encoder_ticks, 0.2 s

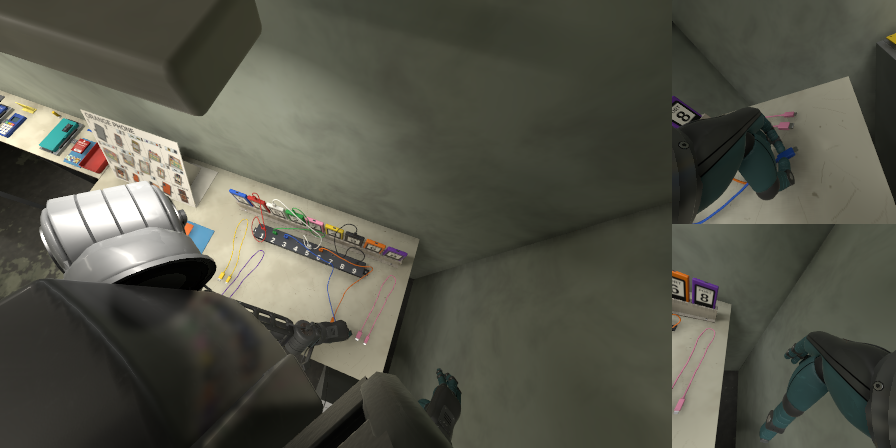R joints -54 12 4 142 5 -51 9, 251 -266 257, -1 0 -100, 100 0 -1, 96, tips 15 -12 123, 21 106 124, 4 106 125, -13 107 122. L joints -28 8 -49 82 -56 -26 60, 134 -51 15, 0 -8 -100, -88 47 -4, 1, tips 18 -34 106, 18 -57 108, 7 -44 65, -10 -41 58. Torso joints 696. Base. Camera 191 42 971, 19 25 -95, 80 -59 0
1430,2190,2093,3663,2103,1462,2154,96,15,-12,123,21,106,124,4,106,125,-13,107,122,1729,2145,1489,2980,1415,1750,2733,1,18,-34,106,18,-57,108,7,-44,65,-10,-41,58,696,0,0,2048

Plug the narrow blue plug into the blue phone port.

1430,2189,2092,3663,2102,1463,2154,96,15,-12,123,21,106,124,4,106,125,-13,107,122,1729,2214,1447,3070,1477,1715,2628,0,19,-49,98,21,-42,99,7,-45,63,-10,-42,56,696,0,0,2048
